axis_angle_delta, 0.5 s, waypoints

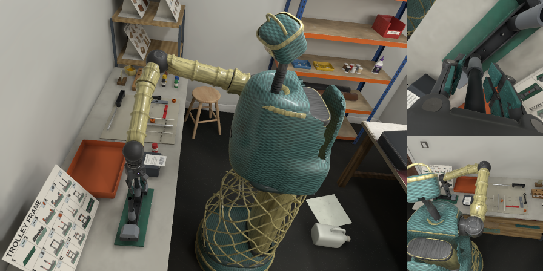R 622 199 143, -1 0 -100, 86 51 -1, 46. Base. Camera 399 1040 1223, -5 -75 -65, -99 -2 10

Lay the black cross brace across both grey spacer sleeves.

position: 0.0 0.0 6.0; rotation: -0.10 -0.72 -0.68 0.8; gripper: 5.7
base: 0.0 0.0 0.0
